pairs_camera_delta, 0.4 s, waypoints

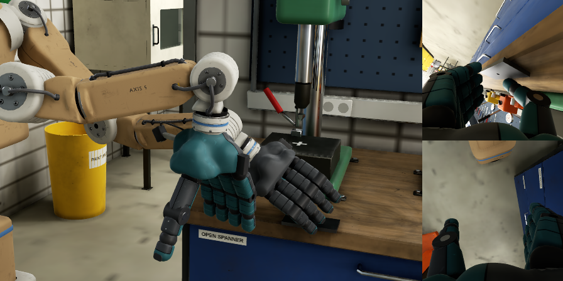R -19 150 957, -9 95 31, 58 -20 79, 156, tips 0 -96 181, 43 93 184, 14 93 184, -14 93 184, -43 93 184. L 225 149 1217, 76 64 9, -15 4 99, 46, tips 0 38 180, 43 -34 183, 14 -34 183, -14 -34 183, -43 -34 183. Camera 501, 2 -96 -26

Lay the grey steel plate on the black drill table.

R: position x=+0 y=+0 z=+0 index index_x=+0 index_y=+0 index_z=+0 middle middle_x=+0 middle_y=+0 middle_z=+0 ring ring_x=+0 ring_y=+0 ring_z=+0 little little_x=+0 little_y=+0 little_z=+0 | L: position x=+0 y=+2 z=+0 rotation rx=-0.3 ry=-0.1 rz=+0.1 grip=-10 thumb thumb_x=+0 thumb_y=-3 thumb_z=+0 index index_x=+0 index_y=+7 index_z=+0 middle middle_x=+0 middle_y=+7 middle_z=+0 ring ring_x=+0 ring_y=+7 ring_z=+0 little little_x=+0 little_y=+7 little_z=+0
